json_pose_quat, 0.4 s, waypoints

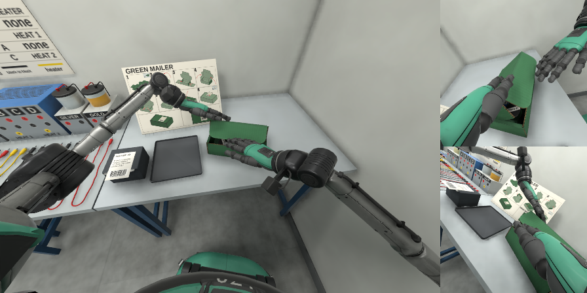R 396 -18 103, 6 30 -95, 74 62 24, 30, tips 55 104 74, 27 144 97, 4 153 102, -18 145 97, -40 123 85. L 532 131 126, -32 -23 -92, -50 86 -5, 30, tips 56 -104 74, 27 -142 97, 4 -155 100, -17 -144 98, -40 -123 85. Base. Head 8 42. Camera 129 11 508, 66 10 -75, 14 -99 -2
{"right": {"position": [0.396, -0.018, 0.103], "rotation": [0.032, -0.407, -0.900, -0.150], "gripper": 0.030, "thumb": [0.055, 0.104, 0.074], "index": [0.027, 0.144, 0.097], "middle": [0.004, 0.153, 0.102], "ring": [-0.018, 0.145, 0.097], "little": [-0.040, 0.123, 0.085]}, "left": {"position": [0.532, 0.131, 0.126], "rotation": [0.187, 0.251, -0.947, 0.073], "gripper": 0.030, "thumb": [0.056, -0.104, 0.074], "index": [0.027, -0.142, 0.097], "middle": [0.004, -0.155, 0.100], "ring": [-0.017, -0.144, 0.098], "little": [-0.040, -0.123, 0.085]}, "base": [0.000, 0.000, 0.000], "head": [0.140, 0.734]}

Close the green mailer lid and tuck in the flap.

{"right": {"position": [0.431, 0.014, 0.106], "rotation": [0.031, -0.411, -0.899, -0.151], "gripper": 0.029, "thumb": [0.056, 0.104, 0.074], "index": [0.027, 0.143, 0.097], "little": [-0.040, 0.122, 0.086]}, "left": {"position": [0.533, 0.133, 0.128], "rotation": [0.196, 0.247, -0.947, 0.068], "gripper": 0.029, "index": [0.027, -0.140, 0.101], "middle": [0.004, -0.156, 0.100], "little": [-0.040, -0.123, 0.086]}}
